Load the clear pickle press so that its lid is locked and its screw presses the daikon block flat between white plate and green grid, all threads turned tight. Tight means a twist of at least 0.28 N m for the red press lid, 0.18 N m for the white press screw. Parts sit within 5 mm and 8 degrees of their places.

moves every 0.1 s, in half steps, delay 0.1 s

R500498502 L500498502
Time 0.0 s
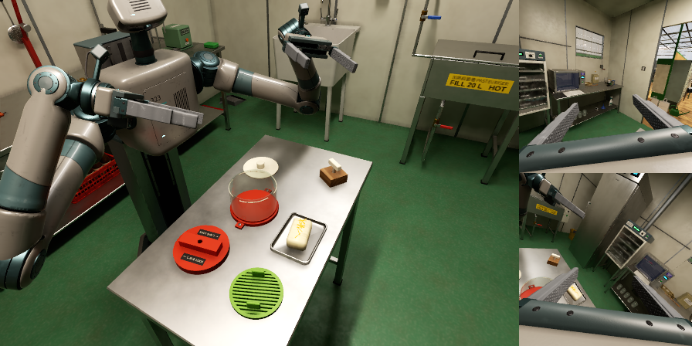C538 R468572384596529501514458410128e375616336 L543566438530507405408478469128e542634540

R500496502
R499494504
R497488504e502494500 L497500504e495504503
R497482504e500488500 Le492502507
R498476502e500482500 Le490502508
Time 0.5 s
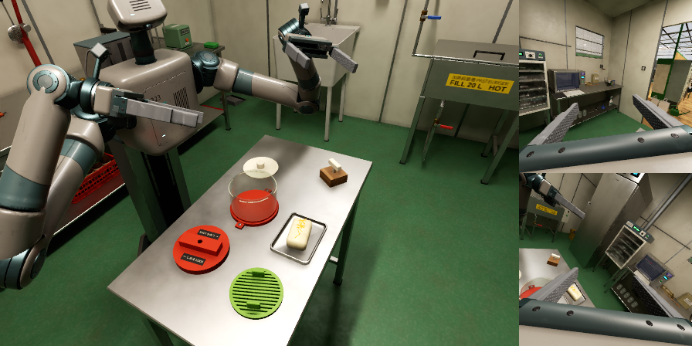C538 R468570384596529502514458410128e376614336 L543566438530507405408478469128e542634540

R499472504e500476500 Le490502510
R500468502e502472500 Le487500512
R500462502e502466500 L500500502e485500513
R498456502e502462500 Le484498517
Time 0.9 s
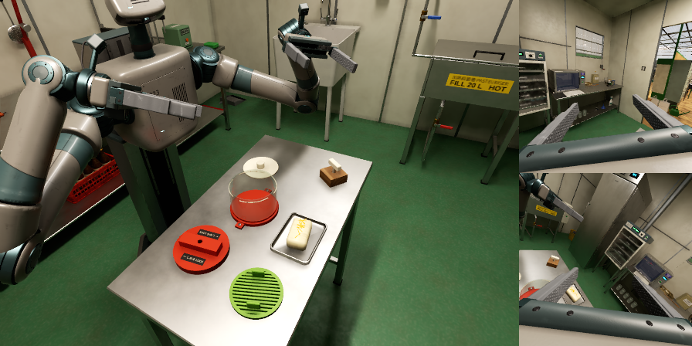C538 R468566384596529502514458410128e375610336 L543566438530507405408478469128e540633542

R497452504e502456500 Le482498519
R497448504e502452500 Le479496520
R499446504e502450500 Le476496519
R500442502e502448500 Le473496521
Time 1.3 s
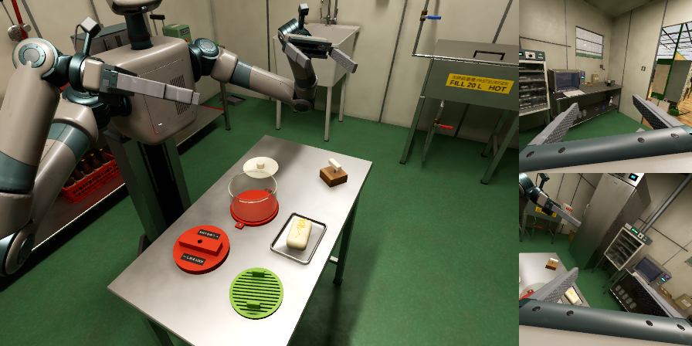C538 R468558384596529502514458410128e375602336 L543566438530507405408478469128e537632545

R500440502e502446500 Le473494523
R500438502e504444501 Le473492523
R499438504e504444499 Le471492523
R497438504e504442499 Le471490523
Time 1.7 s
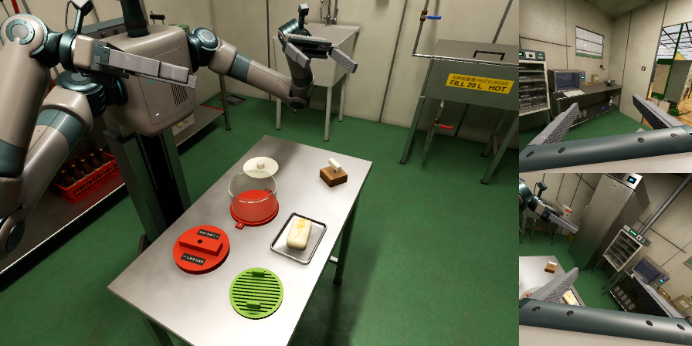C538 R468548384596529502514458410128e376592336 L543566438530507405408478469128e533631548

R497438504e506444499 Le469490522
R498438502e504444499 Le468488524
R500440502e504444501 Le466488524
R500442502e502446500 Le466486524
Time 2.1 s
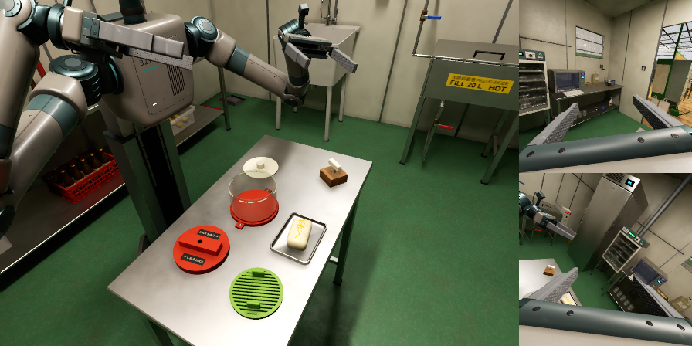C538 R468539384596529502514458410128e376583336 L543566438530507405408478469128e528629552

R499444504e502448500 Le466484524
R497448504e500452502 Le466482524
R497452504e498456502 Le466480524
R498456502e498460502 Le469482522
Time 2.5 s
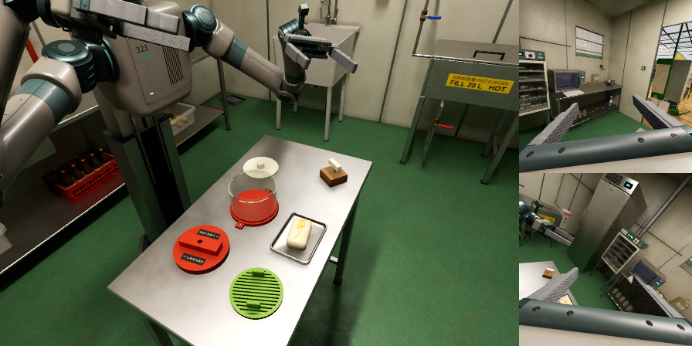C538 R468530384596529502514458410128e376575336 L543566438530507405408478469128e522627556

R500460502e500464502 L500496502e474484517
R500464502e500470500 Le479486514
R499470504e502474500 Le483488511
R499476504e502480500
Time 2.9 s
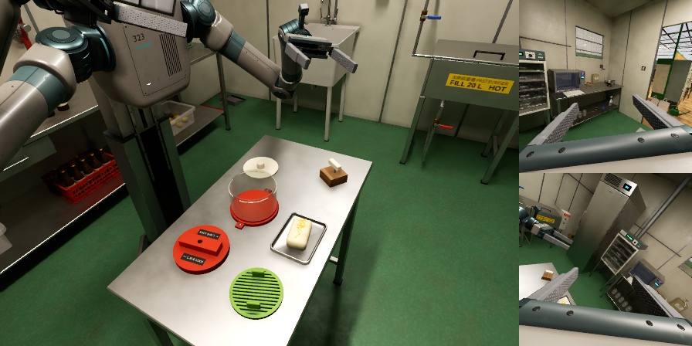C538 R468525384596529502514458410128e375569336 L543566438530507405408478469128e518624559

R497482504
hold
hold
hold
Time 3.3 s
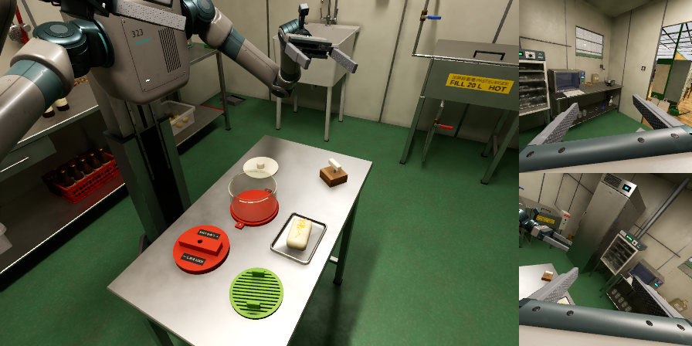C538 R468523384596529502514458410128e375567336 L543566438530507405408478469128e517623559

R500496502
hold
L497496504
hold
R500504502
R505526497503502507500
R510556490505502515500
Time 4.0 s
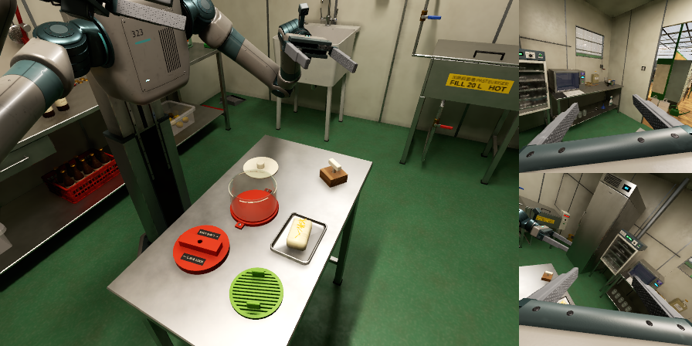C538 R468524384595530501514458410128e375568336 L543566438530507405408478469128e517623559

R517592479509504524500
R522618474512506529497
R525636468515506534500
R525646468515508536497
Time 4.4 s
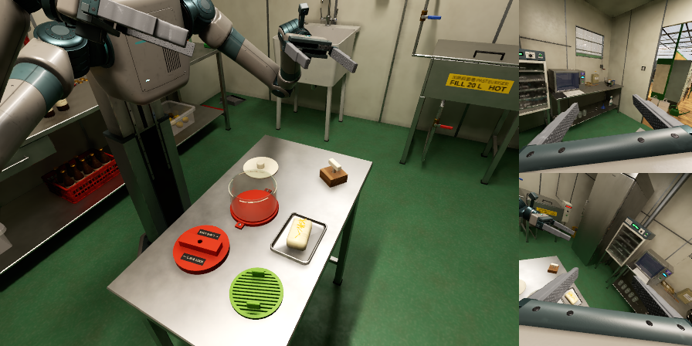C538 R472541380590543501518466408125e372574338 L543566438530507405408478469128e517623559

R525648466515508538500
R523648466513510537500
R523648466513510537500
R523646466513512537497
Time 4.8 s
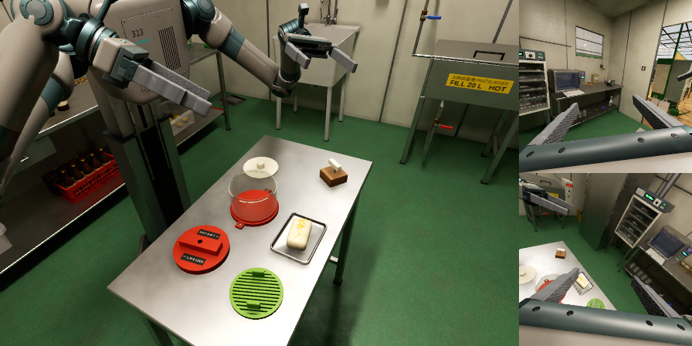C538 R476565374579561502519477405124e371582340 L543566438530507405408478469128e517623559

R523646466513512537500
R523646468511512537500
R523646468511514537500
R523646468509514537500
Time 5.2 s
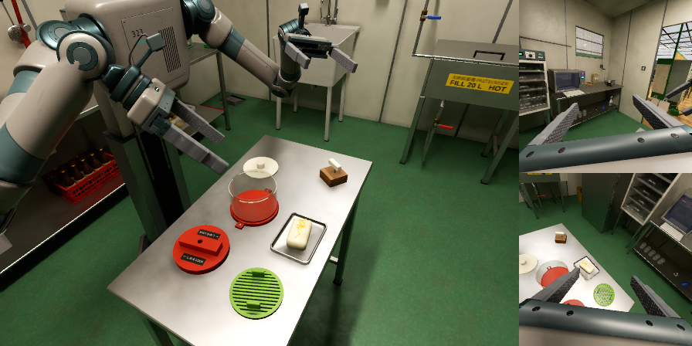C538 R481589368565576501517488402121e374589342 L543566438530507405408478469128e517623559

R523644466509514537500
R521644466509514537497
R521644466509516537500
R521644466506516538500
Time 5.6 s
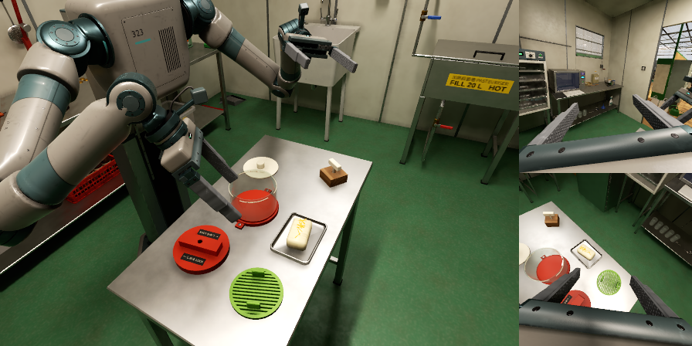C538 R484609363551586501512495401118e378593344 L543566438530507405408478469128e517623559

R521642466504516538500
R521640468504516538497e566540528
R519640467504518538500e569538531
R519638469502518537500e573536532
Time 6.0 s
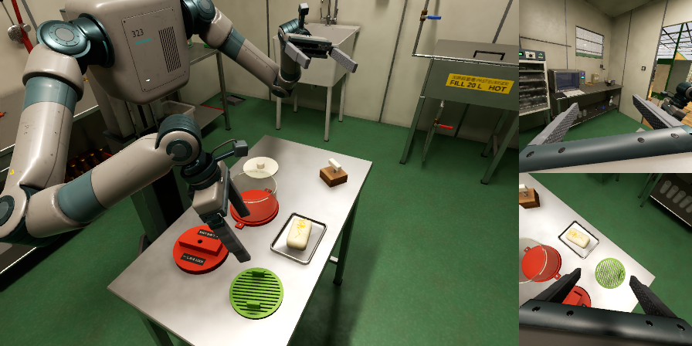C538 R489635357529596501502501400115e390601349 L543566438530507405408478469128e517623559

R514630470501516535500e573530532
R514616474499516533500
R508598479500514529500
R505578487499512524500
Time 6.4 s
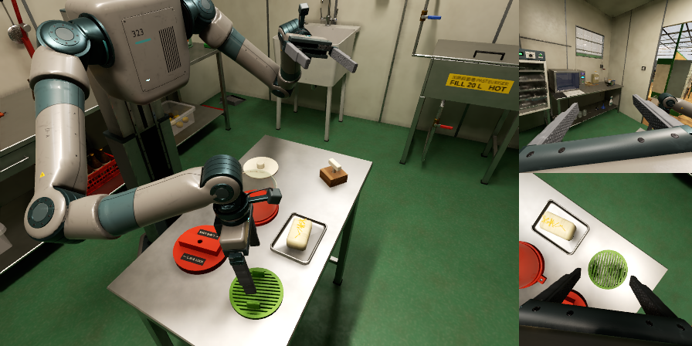C538 R491656353510599501493501400115e401605354 L543566438530507405408478469128e517623559

R502556492500510520500
R499538496499506514500
R498520498498504508500
hold
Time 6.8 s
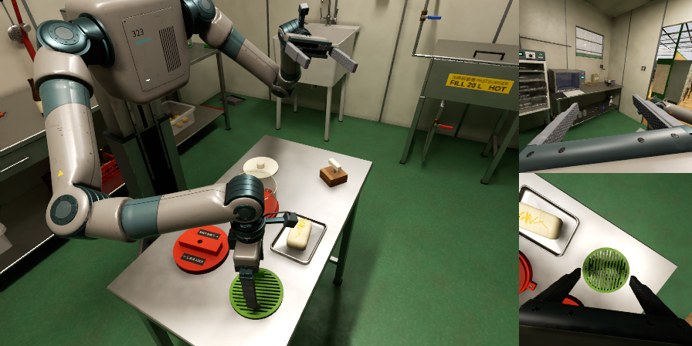C538 R491664351501600500489500401115e406606357 L543566438530507405408478469128e517623560

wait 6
R498496502
hold
hold
hold
R498514502500498500497
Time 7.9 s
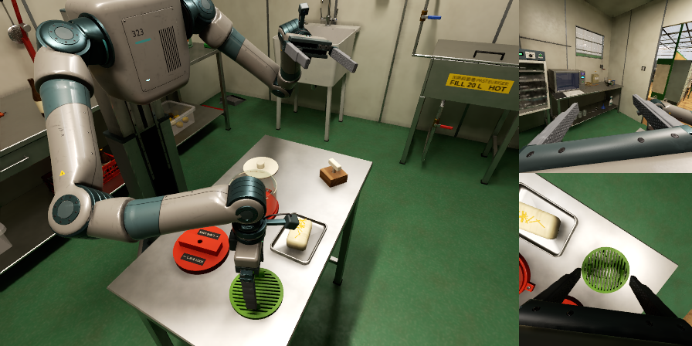C538 R491664351500600500488500401115e407606357 L543566438530507405408478469128e517623560

R498528502502498500493
R498540502
R500540502
R500534502
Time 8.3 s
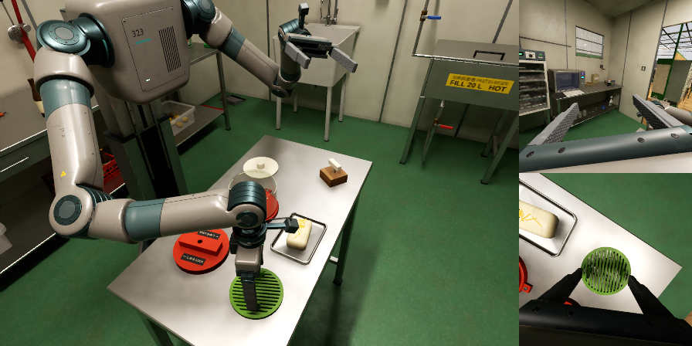C538 R491668351500600501489501401108e406608358 L543566438530507405408478469128e517623560

R498526502
R498516502
R498508502498498500497
R498502502498498500497
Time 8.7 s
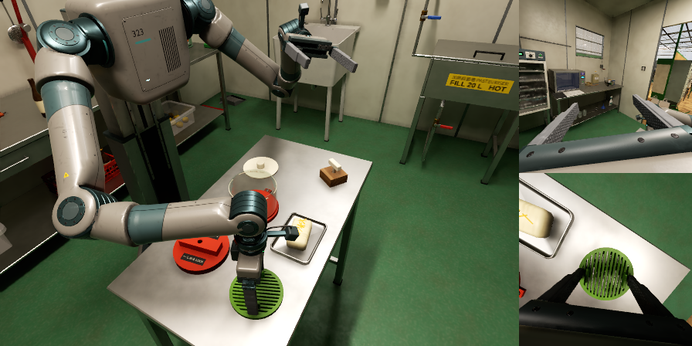C538 R491673351500600501489501401108e406609358 L543566438530507405408478469128e517623560

hold
R498498500500500500500
hold
hold
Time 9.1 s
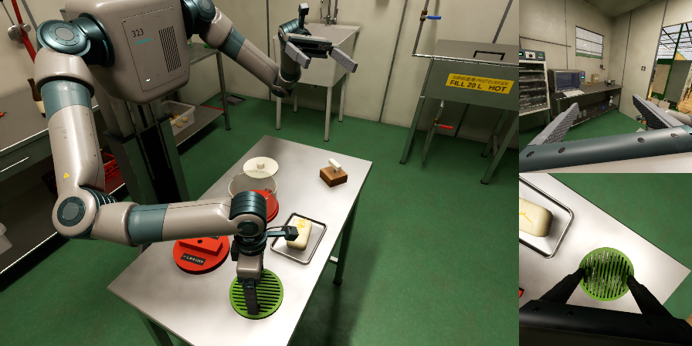C538 R491673351500600500490500401105e406609358 L543566438530507405408478469128e517623560

hold
R500498502500500500481
hold
hold
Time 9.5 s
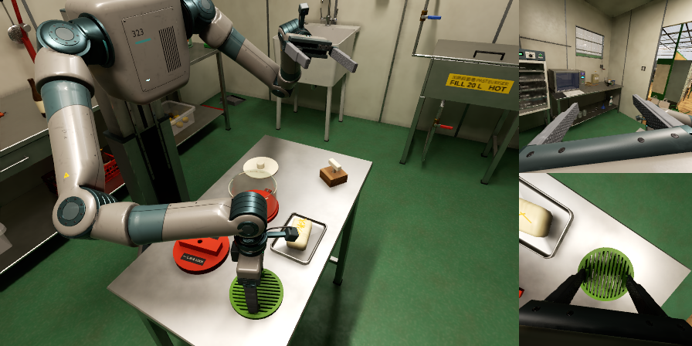C538 R491673351500600500490500401092e406609358 L543566438530507405408478469128e517623560

hold
R498494502
R498472502500498500493
R497446504500492500500
R500412512500482500504
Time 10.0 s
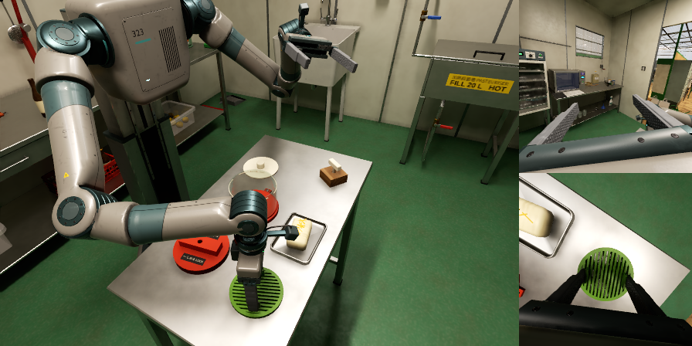C538 R491670351500600500491500400092e406608358 L543566438530507405408478469128e517623560

R499392526500470500500
R498386547500460500500e510442469
R497394565500454500500e510424461
R495410581500452500500e512414460
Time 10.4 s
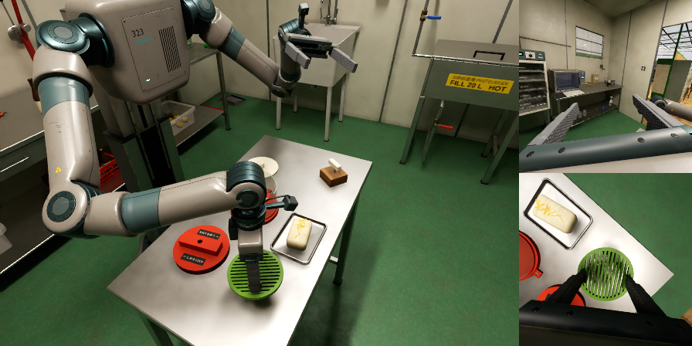C538 R491653357500600499510499401092e407600353 L543566438530507405408478469128e517623560

R494428597502452500500e519426469
R494444609502452502500e525436479
R494458619502452502500e534458493
R494470627502450500500e541464500
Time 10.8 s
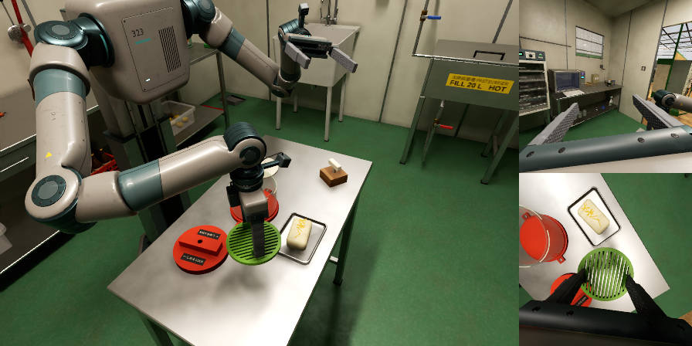C538 R491643373500600499536499407092e410589349 L543566438530507405408478469128e517623560

R495480634502450500500e547472508
R494486638502450500500e556482516
R493492640502452500500
R495496642502452500500e569494531
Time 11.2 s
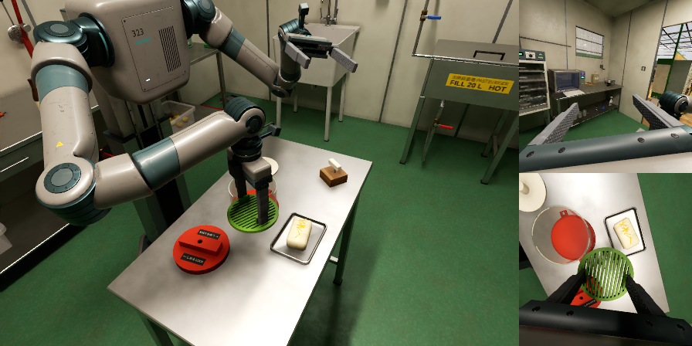C538 R490641394500600499560499420092e418586351 L543566438530507405408478469128e517623560

R496498638502452500500e575484532
R494498627502456500500
R494500615502460500500
R495504595500466500500
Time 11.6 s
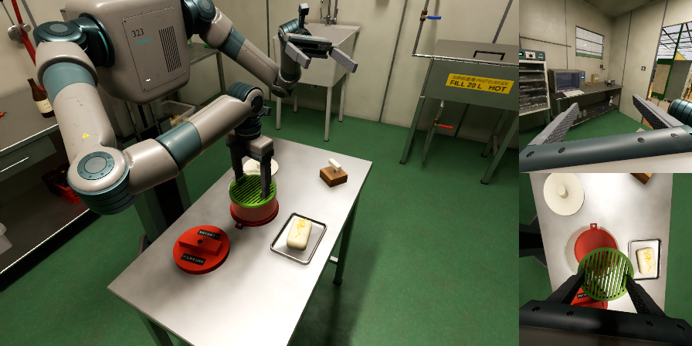C538 R489641415500600500578500438092e429584356 L543566438530507405408478469128e517623559

R495508574500472500500
R496512550500478500500
R496514530502484500500
R497512516
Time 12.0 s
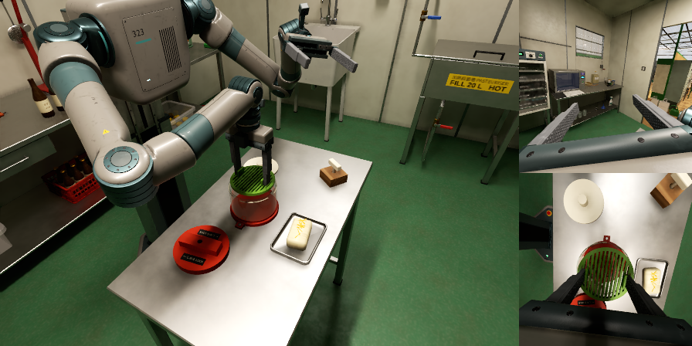C538 R488643425500600500586500449092e435586360 L543566438530507405408478469128e517623559

hold
hold
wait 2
R496500499500500498500
R496502497501500496500
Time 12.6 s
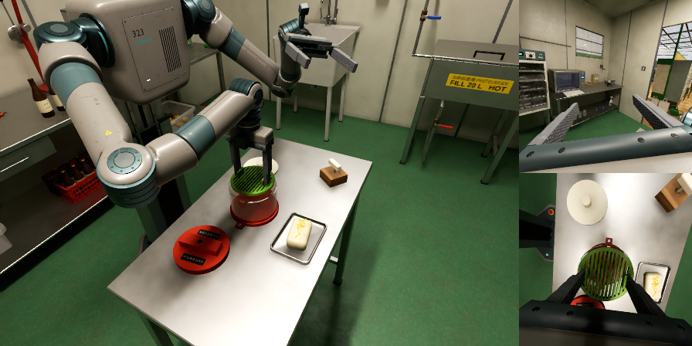C538 R488644426500600501587500451092e435586361 L543566438530507405408478469128e517623559

R496508497
R496514499501500496500
R496524499
R498532500
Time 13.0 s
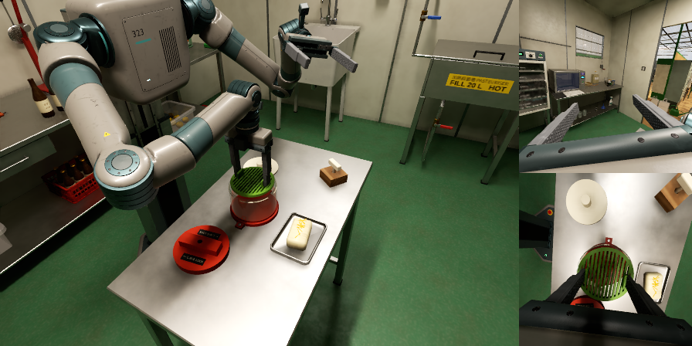C538 R488646426502600501587499451092e433588360 L543566438530507405408478469128e517623559

R498538500
R498540500
R498542500
R498544502
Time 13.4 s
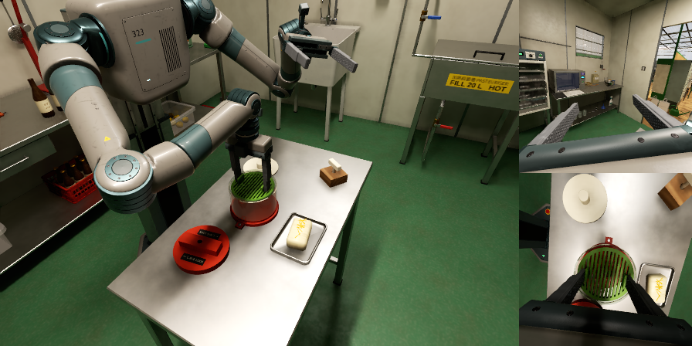C538 R488652426502600501587499451092e432591361 L543566438530507405408478469128e517623559

R498548502
R498550502
R498550500
R498546500
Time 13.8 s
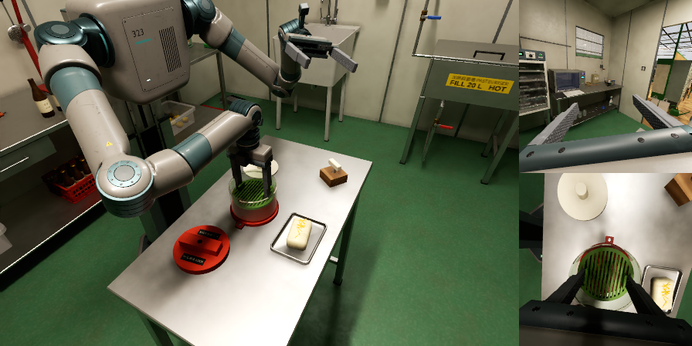C538 R488660426502600501587499451092e430596362 L543566438530507405408478469128e517623559

R498538500
R498530500
R496520501
R498514500
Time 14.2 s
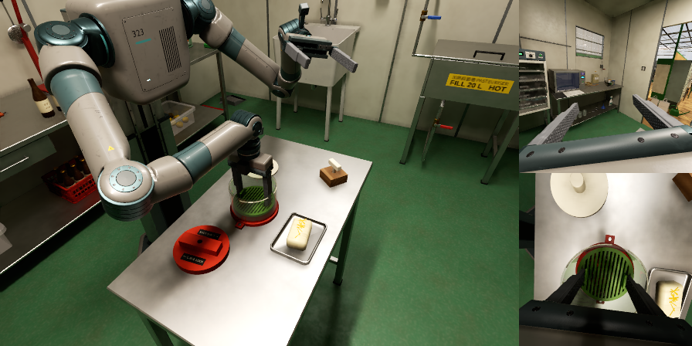C538 R488666426502600501587499451092e429598363 L543566438530507405408478469128e517623559

R498506500
hold
hold
hold
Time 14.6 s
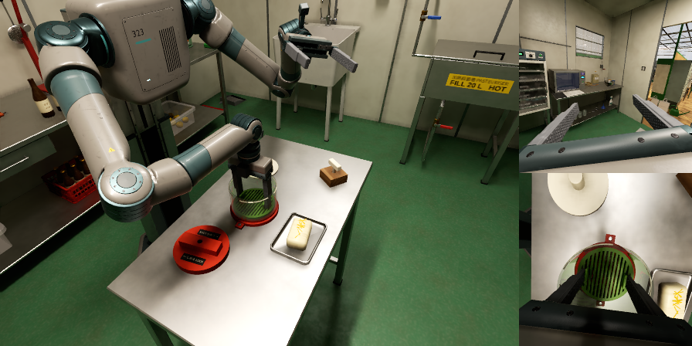C538 R488668426502600501587499451092e429599363 L543566438530507405408478469128e517623559

R498498502500500500510
R498498502500500500507
hold
hold
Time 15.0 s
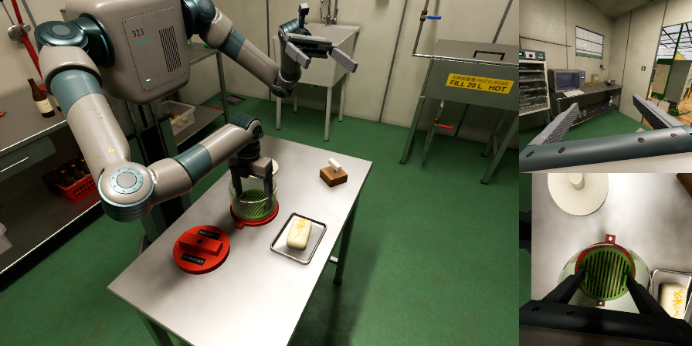C538 R488668426502600501587499451099e429599363 L543566438530507405408478469128e517623559

L492510507502502498495
L483530515509504496500
R498484500 L470558528518508493492
R498460500 L457582542526512493500
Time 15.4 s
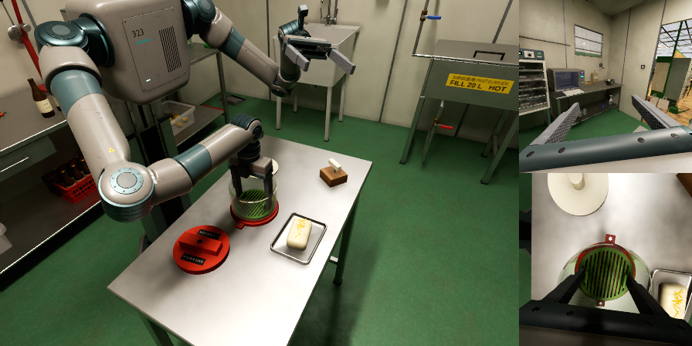C538 R488667426502600501587499451099e429599363 L541570440529510405407480470116e516623564

R498428500 L446600552530516492492
R498400500 L441612559533518490500e481470612
R500380498 L438618561533522488492e480462616
R506368493 L436620560533524488500e481456612
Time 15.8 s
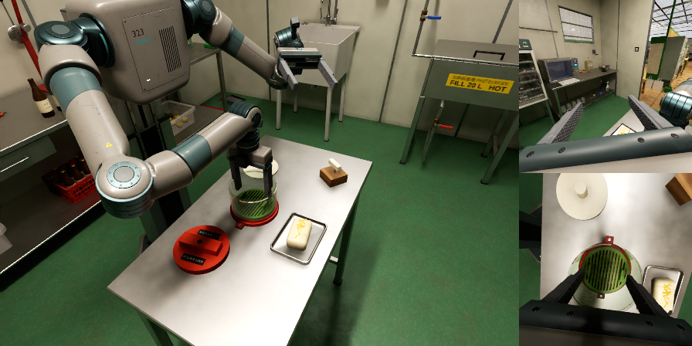C538 R488654426502600501587498451099e431592361 L532587449521525406404490476100e513619581

R521380476500496502494 L436620562533526490492e480452604
R547404451500492502500 L436620562533526490500e480450596
R570440427500488502496 L436618562530528492492e482448588
R586474412500488502500 L436618562530528492500e484446578
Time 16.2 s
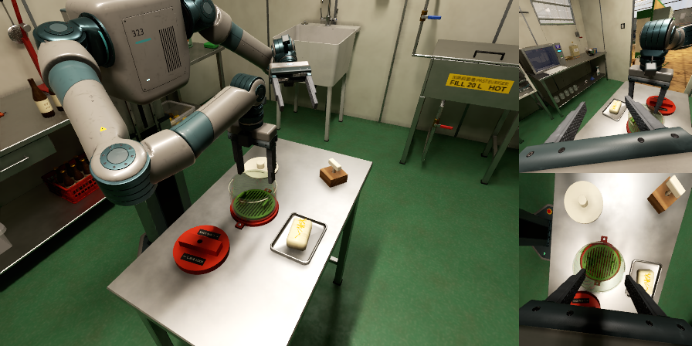C538 R493638421502600501588499453089e434583359 L524604457511539409401498487084e510614594

R593498405500486502495 L436618562528530494492
R596510402498486500500 L436618564526532493500
R591526405498486500496 L436618564526532493492
R586546410498488500500 L438618565524534495500
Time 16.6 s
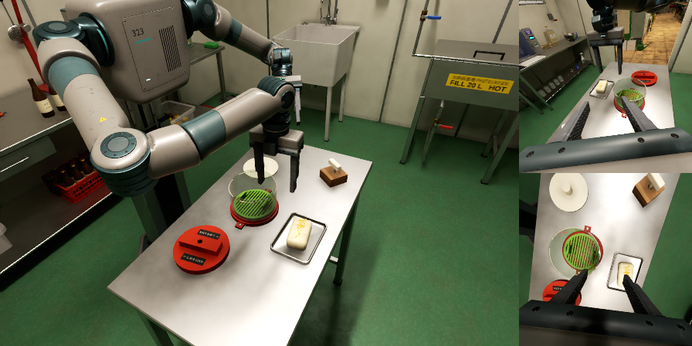C538 R510638405500600501592501461080e438577360 L513626468497554416400503506068e506604609

R571566425498488500500 L436616562524534495492
R553584444 L436616560521536496500
R532590464498494498500 L438610554519536498495
R517584479498496498500 L441602547516534499500
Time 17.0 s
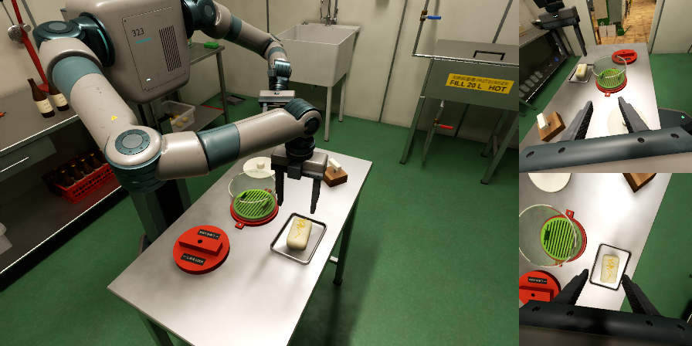C538 R521650395499600501594501465080e442580364 L503645478483563425403503525055e504600613

R506572489 L448588534515530499500
R501554494 L457576522512526500500
R498538500 L465560509510522500500
L474546499508518502500
